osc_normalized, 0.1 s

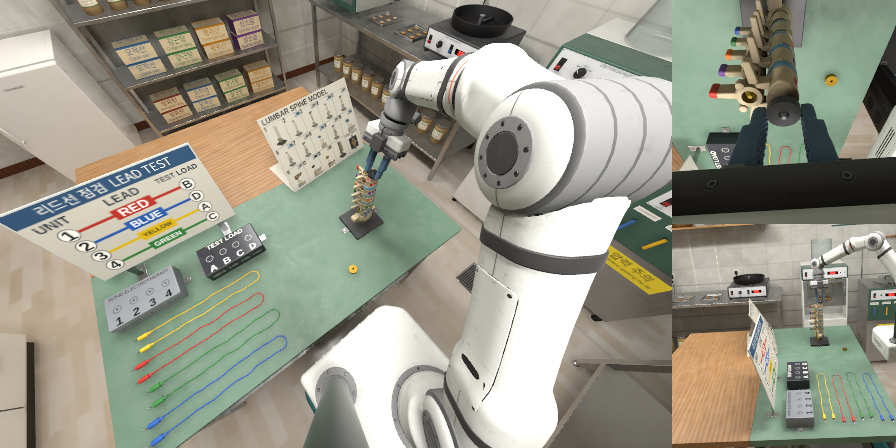R 323 490 286, -30 -2 -95, 7 -100 0, 29. Base. Head 52 60. Camera -35 203 754, 31 40 -86, 79 -61 0

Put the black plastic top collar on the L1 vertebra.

[0.000, 0.001, -0.018, 0.000, 0.000, 0.000, 1.00, 0.000, 0.000, 0.000, 0.000, 0.000]
